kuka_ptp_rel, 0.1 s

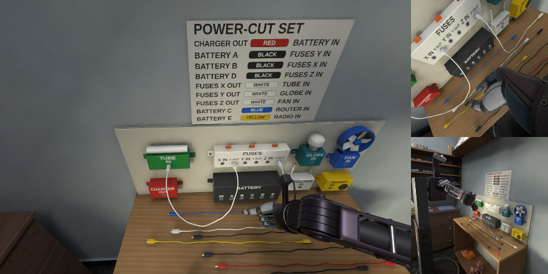R joints 26 75 -47 140 42 -60 154, 400 -173 1041, 37 77 -52, 41 -64 -65, 12, tips 13 22 105, 13 57 106, 5 36 62, -8 34 55, -18 33 50. Torso joints 783. Base. Head -8 38. Camera 136 -15 1518, 78 -11 -61, -14 -99 0

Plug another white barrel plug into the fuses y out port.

PTP_REL {A1 -0.03, A2 -3.07, A3 -0.81, A4 0.04, A5 -2.67, A6 -2.44, A7 0.17}
GRIP(11.6)
